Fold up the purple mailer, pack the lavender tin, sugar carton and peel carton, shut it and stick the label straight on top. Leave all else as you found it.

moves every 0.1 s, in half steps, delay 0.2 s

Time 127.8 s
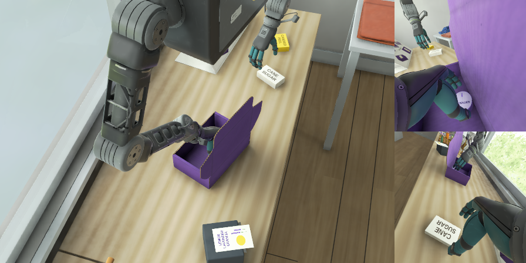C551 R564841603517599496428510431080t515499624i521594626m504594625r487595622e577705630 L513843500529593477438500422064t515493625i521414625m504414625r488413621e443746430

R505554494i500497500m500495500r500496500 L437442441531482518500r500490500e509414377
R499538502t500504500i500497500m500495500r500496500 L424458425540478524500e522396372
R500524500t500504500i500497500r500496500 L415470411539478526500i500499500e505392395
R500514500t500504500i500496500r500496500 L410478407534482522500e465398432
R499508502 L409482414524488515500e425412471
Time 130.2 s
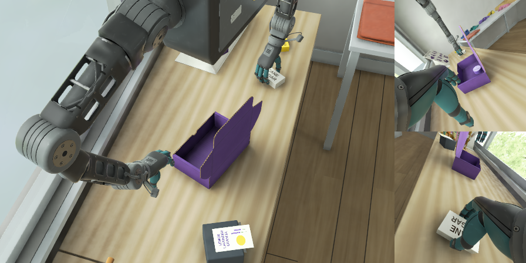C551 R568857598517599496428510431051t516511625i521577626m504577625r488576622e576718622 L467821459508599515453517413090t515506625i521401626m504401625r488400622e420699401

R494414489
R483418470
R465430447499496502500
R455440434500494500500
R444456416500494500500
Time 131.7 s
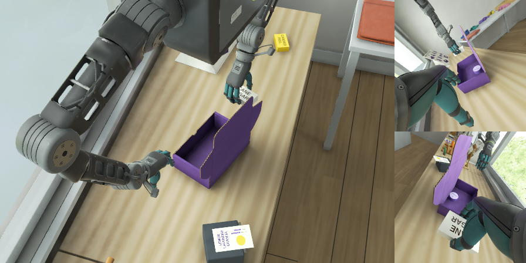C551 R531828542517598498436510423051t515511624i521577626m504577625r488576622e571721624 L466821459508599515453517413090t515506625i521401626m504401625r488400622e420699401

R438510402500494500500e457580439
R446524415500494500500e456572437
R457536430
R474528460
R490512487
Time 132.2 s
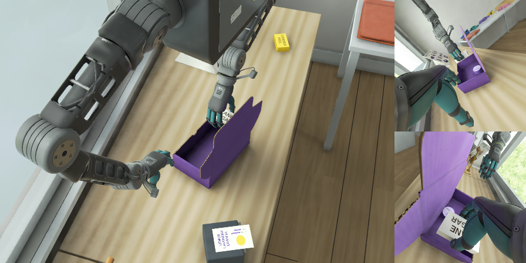C551 R516833517517599500441510420051t515511624i521577626m504577625r488576622e561740610 L466821459508599515453517413090t515506625i521401626m504401625r488400622e420699401

R499500502
hold
hold
R499536502
R498574505
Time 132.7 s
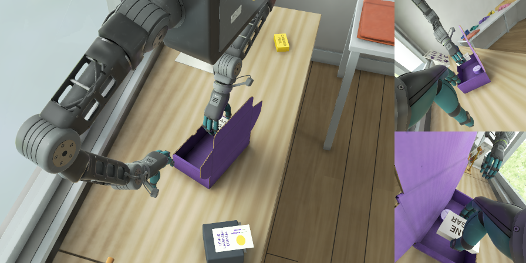C551 R515833517516599499441509420051t515511624i521577626m504577625r488576622e560742608 L466821459508599515453517413090t515506625i521401626m504401625r488400622e420699401

R496592505
R497582501
R500564500
R500544500t500518498i500490498m500495499r500497500
R499522502t500506500i500497500m500498500r500499500
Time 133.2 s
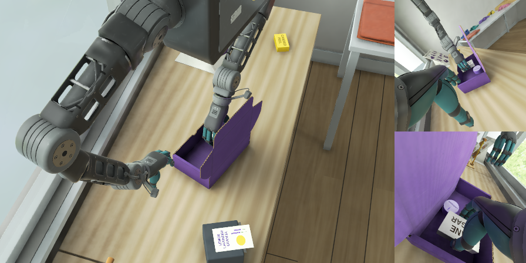C551 R515854517516599499441509420051t515511624i521577626m504577625r488576622e554747601 L466821459508599515453517413090t515506625i521401626m504401625r488400622e420699401

R499508502t500499500i500501500m500501500r500501500
R500500500t500497500i500503500m500503500r500503500
Rt500496500i500505500m500505500r500505500
Rt500496500i500509500m500508500r500508500
Rt500498500i500506500m500506500
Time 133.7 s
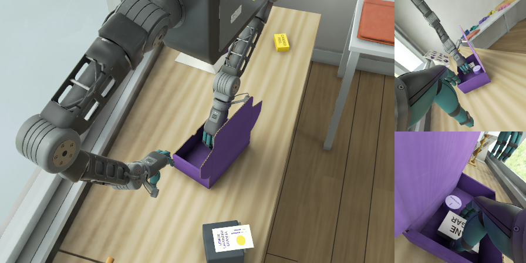C551 R515855517516599499441509420060t515506624i521581626m504581626r487581622e553748600 L466821459508599515453517413090t515506625i521401626m504401625r488400622e420699401

Rt500502500m500503500
hold
hold
R499462497
R498422495t500501500
R499400502
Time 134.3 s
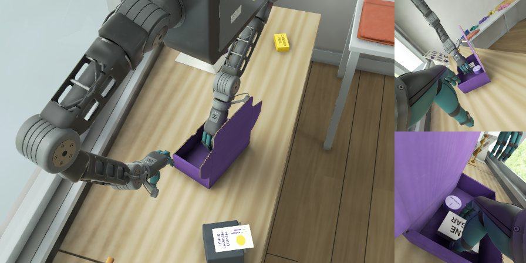C551 R514851517516599499441509420064t515507624i521586626m504586626r487586622e554748601 L466821459508599515453517413090t515506625i521401626m504401625r488400622e420699401

R504404515501498498500t500495500i500505500m500506500r500506500
R516412533498482499500
R527422552496464500500
R540436577495452502500
R551448593493448501500e459420607
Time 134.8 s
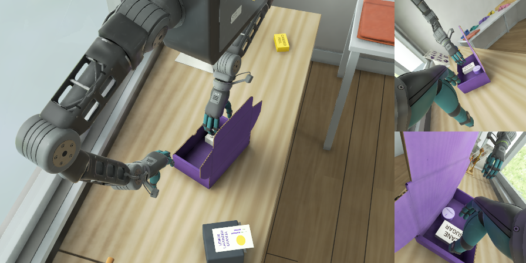C551 R517830523516599500450508414073t515503624i521590626m504591626r487591622e557738615 L466821459508599515453517413090t515506625i521401626m504401625r488400622e420699401

R558456605494446499500
R558458611494444499500
R560458610494444499500
R560460610493446501500
R560460610493446501500e534408533
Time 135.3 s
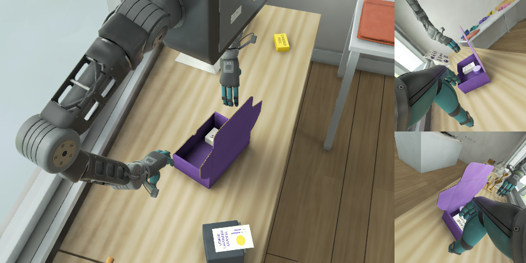C551 R531818549514599502495503400074t515503624i521591626m504591626r487592622e550715638 L466821459508599515453517413090t515506625i521401626m504401625r488400622e420699401

R560462610494444499500e560418514
R562472611494444499500e560430503
R560484610494444499500
R558502611495444498500
R558518609496444494500
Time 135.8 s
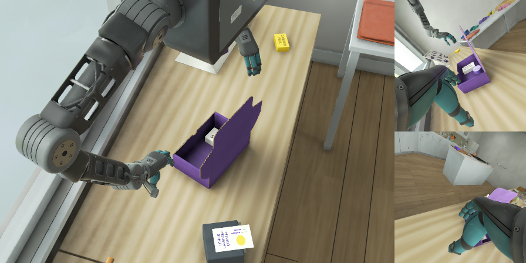C551 R546810576512599502541497409074t515503624i521591626m504591626r487592622e562695643 L466821459508599515453517413090t515506625i521401626m504401625r488400622e420699401

R558536609496444494500
R558546609499444493500
R558552609499444493500
R557552607499446493500
R557552607498446495500
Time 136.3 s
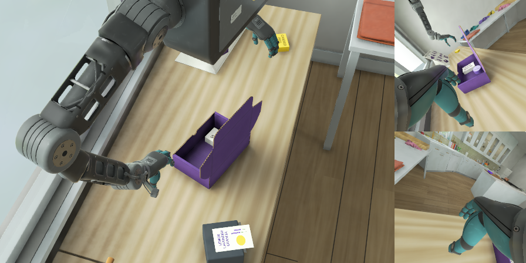C551 R562820606515599505582491443074t515503624i521591626m504591626r487592622e562695643 L466821459508599515453517413090t515506625i521401626m504401625r488400622e420699401

R557552609498444495500
R557554609498444495500
R557554607498444495500
R558552605498444495500
R554548599498448495500
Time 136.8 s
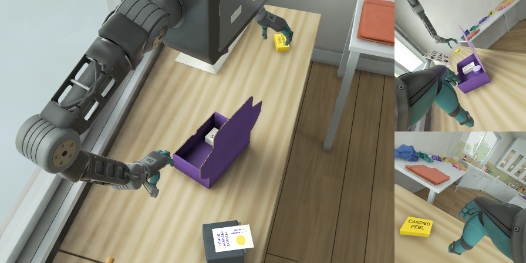C551 R575832631516598509597486482074t515503624i521591626m504591626r487592622e557702642 L466821459508599515453517413090t515506625i521401626m504401625r488400622e420699401

R536532566500466496500
hold
hold
hold
hold
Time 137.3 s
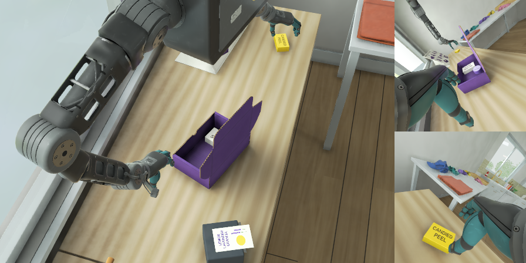C551 R582838644516598511598483507074t515503624i521591626m504591626r487592622e555707641 L466821459508599515453517413090t515506625i521401626m504401625r488400622e420699401

R498540534
R496574562500498500500t500505500i500497500m500495500r500496500
R493584554
R499566522t500505500i500492500m500495500r500496500
R504546502t500504500i500497500m500495500r500496500e470550474
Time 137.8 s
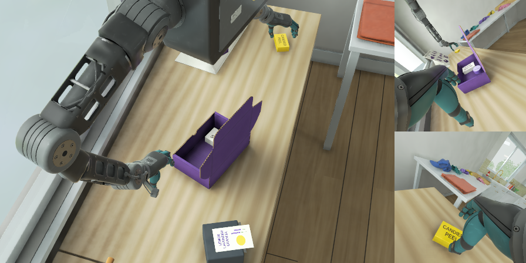C551 R582849653516598512598483508067t515506624i521588626m504588626r488589622e548718637 L466821459508599515453517413090t515506625i521401626m504401625r488400622e420699401

R501532498t500504500i500497500r500496500e469534482
R497518501t500502500i500500499m500499500r500496500e472520490
R500510500t500508499i500496499m500498499r500494500e479512493
R500504500t500509500i500491500m500489500r500491500
Rt500503500i500495500m500494500r500495500
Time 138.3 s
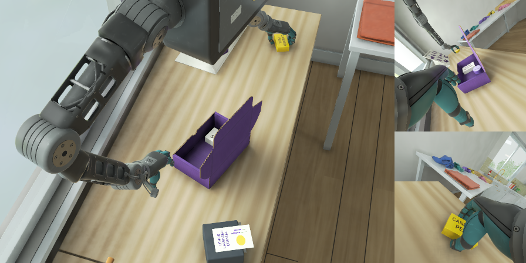C551 R582857653516598512598483508057t515512624i521583625m504583625r488582622e542726633 L466821459508599515453517413090t515506625i521401626m504401625r488400622e420699401

Rt500506500i500496500m500498500r500498499
Rt501516498i500494499m500499499r500498499
Rt501522496i500490499m500497499r500497499
Rt501520496m500496499
Rt501522495i499486498m500492498
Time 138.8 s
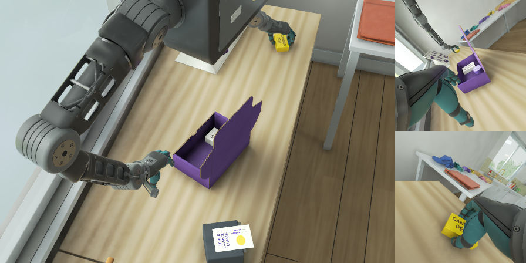C551 R582857653516598512598483508046t516518624i521578625m504579625r487578621e541726632 L466821459508599515453517413090t515506625i521401626m504401625r488400622e420699401

hold
hold
R503464499e521462527
R500430496e546424545
R493412486e558410546
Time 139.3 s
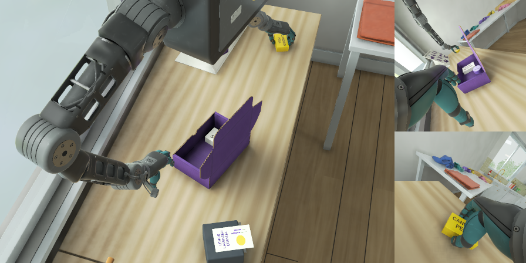C551 R582856652516598512598483508045t516518624i520578625m504578625r487578621e542724634 L466821459508599515453517413090t515506625i521401626m504401625r488400622e420699401

R482422466
R470438440499506502500
R464450423500510500500
R456466403500512500500e520486500
R450480390498512499500t499521495i500487498
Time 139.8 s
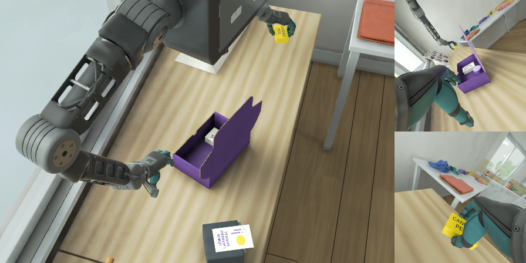C551 R577837642516598511598483505045t516518624i520578625m504578625r487578621e553706642 L467821459508599515453517413090t515506625i521401626m504401625r488400622e420699401

R449488383498514499500
R446490381500514500500
R446490380500512500500
R449488379500512500500
R448488380498512499500
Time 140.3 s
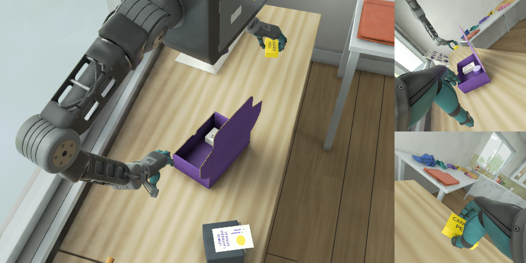C551 R564833613517598510598483494045t515517624i521577625m504578625r487578621e551711640 L466821459508599515453517413090t515506625i521401626m504401625r488400622e420699401

R447488382498514499500
R446490381500514500500e454548480
R447490382500512500500e452550474
R447488382498512499500e452552470
R448488385497514501500
